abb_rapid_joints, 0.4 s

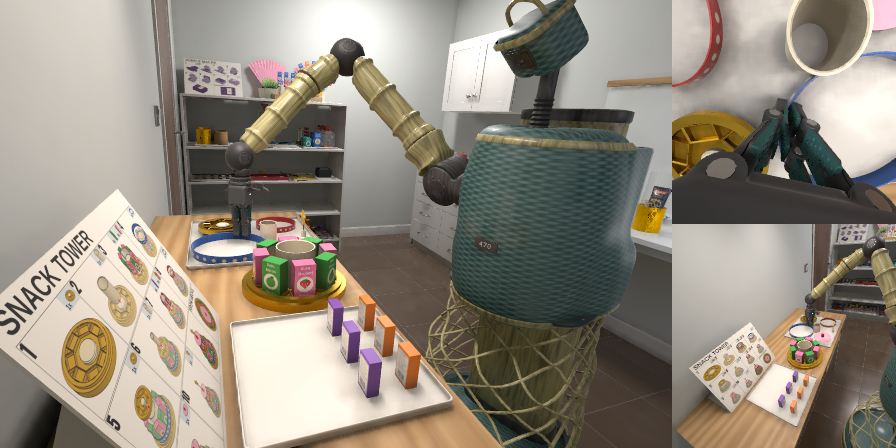R joints 163 41 -20 109 -44 -46 41, 576 -609 38, 0 0 -100, 68 73 0, 4. Torso joints 464. Camera 1007 442 400, -58 -76 -29, -80 60 5
MoveAbsJ [162.8,41.3,-19.6,109.3,-43.5,-45.7,40.9], vmax, fine, tool0;
g_MoveTo 4.4;
Set_torso [464.1];

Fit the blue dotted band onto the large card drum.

MoveAbsJ [163.8,40.9,-19.8,109.2,-43.0,-46.6,40.4], vmax, fine, tool0;
g_MoveTo 0.0;
